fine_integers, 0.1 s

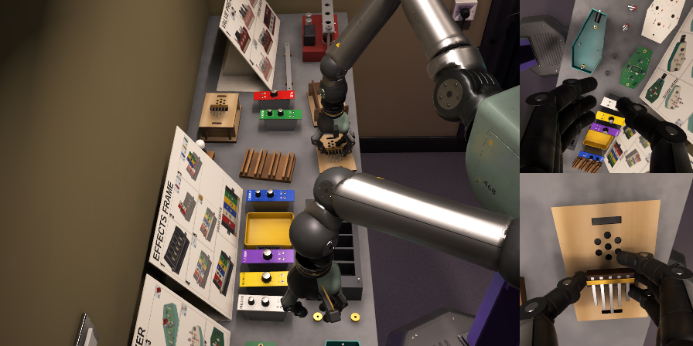R 182 -597 30, -2 1 -100, -94 35 3, 50, tips 0 -30 144, 23 20 144, 0 38 146, -23 29 146. L 564 -4 328, 0 0 -100, 98 -18 0, 22, tips 0 21 145, 23 -19 147, 0 -19 147, -23 -19 147. Base. Camera 819 468 1304, -23 -63 -74, -91 41 -6
18161,-59738,2960,17832,-25675,-327,5005,0,-3020,14394,2303,2025,14419,0,3755,14629,-2303,2936,14603,56368,-418,32815,-24070,-20158,25,2241,0,2098,14500,2303,-1921,14699,0,-1913,14670,-2303,-1943,14682,0,0,0

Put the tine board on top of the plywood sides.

18161,-59832,6642,17823,-25678,-321,3535,0,-1520,13994,2303,2025,14519,0,2255,14429,-2303,2036,14403,56330,-353,32847,-24076,-20163,22,2232,0,2139,14441,2303,-1911,14704,0,-1947,14635,-2303,-1931,14687,-2,-8,-2
